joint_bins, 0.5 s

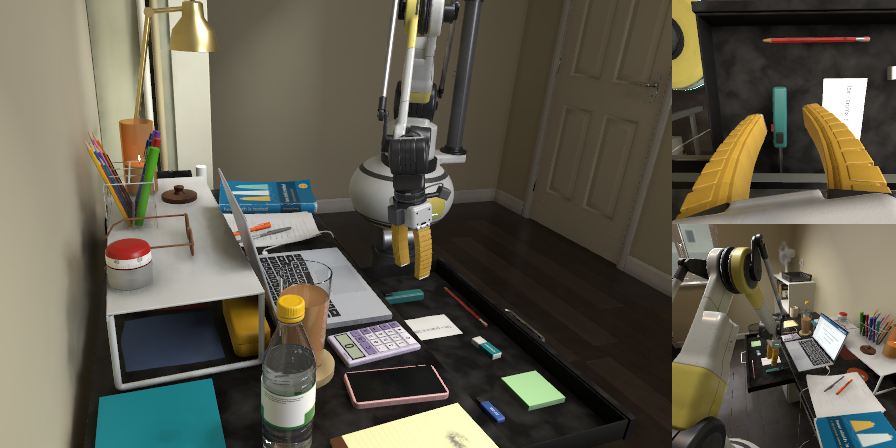R joints 29 49 142 8 95 51, 548 -244 83, -2 16 -99, 98 18 1, 48. Torso joints 40. Camera 1458 -774 590, -87 33 -37, 33 94 5

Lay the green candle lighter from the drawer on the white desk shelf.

136 127 128 133 127 155 109 128
